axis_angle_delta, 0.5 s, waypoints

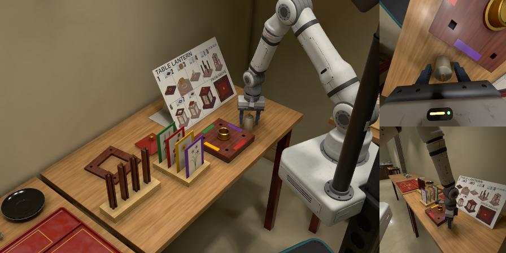R 522 74 44, 1 0 -100, 50 87 0, 56. Base. Camera -717 1010 1193, 70 -37 -61, -46 -89 0

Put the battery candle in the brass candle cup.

position: 0.0 0.0 0.1; rotation: 0.17 -0.98 0.09 0.1; gripper: 2.7
